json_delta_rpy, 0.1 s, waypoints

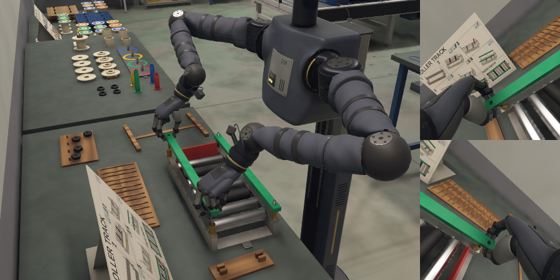R 431 -174 137, 0 1 -100, 100 0 0, 19, tips 15 30 124, 24 64 125, 6 65 125, -10 43 56, -22 41 51. L 432 252 137, 0 0 -100, -100 1 0, 19, tips 15 -30 124, 24 -64 125, 6 -64 125, -10 -43 56, -22 -42 51. Base. Camera 736 1081 830, -30 -82 -49, -94 35 -2

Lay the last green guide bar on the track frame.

{"right": {"position": {"x": 2.2, "y": 0.3, "z": -14.4}, "rotation": {"roll": 0.1, "pitch": 0.0, "yaw": 0.0}, "grip": 0.05, "thumb": {"thumb_x": 1.8, "thumb_y": 13.1, "thumb_z": -3.4}, "index": {"index_x": -0.8, "index_y": -6.4, "index_z": -1.7}, "middle": {"middle_x": -0.4, "middle_y": -5.6, "middle_z": -2.1}, "ring": {"ring_x": -0.1, "ring_y": 0.3, "ring_z": -0.3}, "little": {"little_x": 0.4, "little_y": 0.0, "little_z": 0.0}}, "left": {"position": {"x": 2.0, "y": -0.7, "z": -16.4}, "rotation": {"roll": 0.0, "pitch": 0.1, "yaw": -0.1}, "grip": 0.05, "thumb": {"thumb_x": 1.3, "thumb_y": -12.6, "thumb_z": -3.7}, "index": {"index_x": -1.4, "index_y": 5.9, "index_z": -2.0}, "middle": {"middle_x": -0.2, "middle_y": 6.9, "middle_z": -3.2}, "ring": {"ring_x": -0.1, "ring_y": -0.2, "ring_z": -0.1}, "little": {"little_x": 0.3, "little_y": 0.0, "little_z": -0.1}}, "base": {"forward": 0.1, "left": 0.0, "turn_left": 0.0}}
